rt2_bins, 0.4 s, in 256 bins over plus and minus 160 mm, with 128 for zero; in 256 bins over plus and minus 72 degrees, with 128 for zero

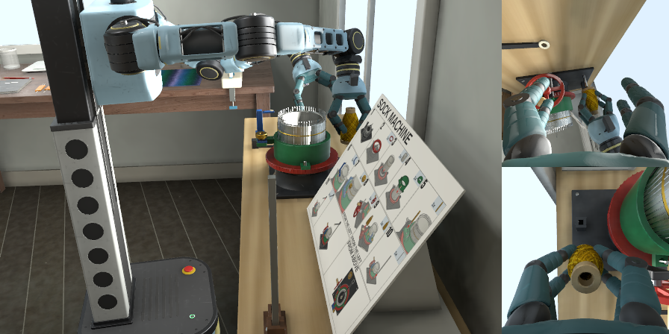R 594 -217 864, -7 -42 -91, -99 16 0, 21, tips 19 -19 130, 19 18 130, -19 22 131, -19 -21 130. L 566 -40 885, 19 -70 -69, 97 1 26, 100, tips 19 58 131, 19 -58 131, -19 -58 131, -19 58 131. Base. Camera 170 -1356 1321, 13 90 -42, 99 -16 -4

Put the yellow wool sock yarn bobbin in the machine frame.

0 128 128 128 128 128 128 243 128 128 128 128 128 128 128 128 128 128 128 128 137 131 127 150 103 101 27 128 128 128 128 128 128 128 128 128 128 128 128 128 128 128
